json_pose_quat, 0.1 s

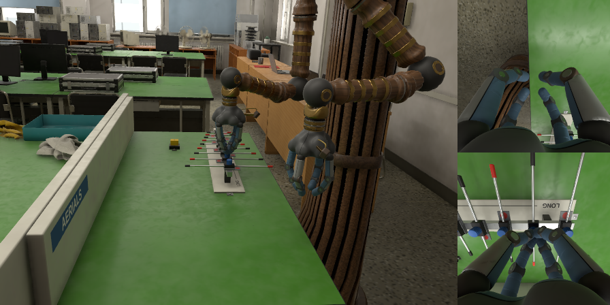R 368 48 135, 1 -1 -100, 61 79 0, 0, tips 0 -9 181, 12 -2 180, 6 11 181, -5 3 179. L 119 474 163, 0 0 -100, 61 79 0, 36, tips 0 28 179, 28 0 179, 0 -28 179, -28 0 179. Base. Camera 340 1572 624, 1 -95 -31, -100 -3 4
{"right": {"position": [0.368, 0.048, 0.135], "rotation": [0.004, 0.321, 0.947, -0.002], "gripper": 0.000, "thumb": [0.000, -0.009, 0.181], "index": [0.012, -0.002, 0.180], "middle": [0.006, 0.011, 0.181], "ring": [-0.005, 0.003, 0.179]}, "left": {"position": [0.119, 0.474, 0.163], "rotation": [0.002, 0.321, 0.947, -0.001], "gripper": 0.036, "thumb": [0.000, 0.028, 0.179], "index": [0.028, 0.000, 0.179], "middle": [0.000, -0.028, 0.179], "ring": [-0.028, 0.000, 0.179]}, "base": [0.000, 0.000, 0.000]}

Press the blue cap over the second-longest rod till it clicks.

{"right": {"position": [0.367, 0.055, 0.143], "rotation": [0.001, 0.320, 0.947, 0.000], "thumb": [0.000, 0.015, 0.165], "index": [-0.019, 0.000, 0.158], "middle": [0.000, -0.023, 0.157], "ring": [0.024, 0.000, 0.159]}, "left": {"position": [0.120, 0.475, 0.163], "thumb": [0.000, 0.027, 0.178], "index": [0.027, 0.000, 0.178], "middle": [0.000, -0.027, 0.178]}}
